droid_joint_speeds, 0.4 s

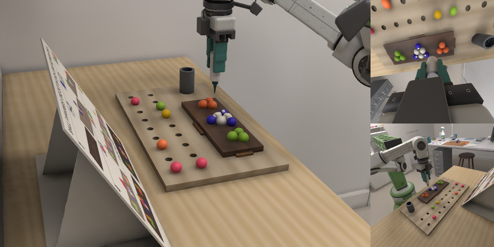R joints 48 113 -66 113 121 -101 59, 767 49 156, 0 0 -100, 23 -97 0, 27. Torso joints 196. Camera 953 1120 532, -10 -89 -44, -99 10 1

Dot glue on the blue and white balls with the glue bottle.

[0.27, -0.08, 0.05, -0.26, -0.12, -0.22, -0.50, 0.75, -0.002]
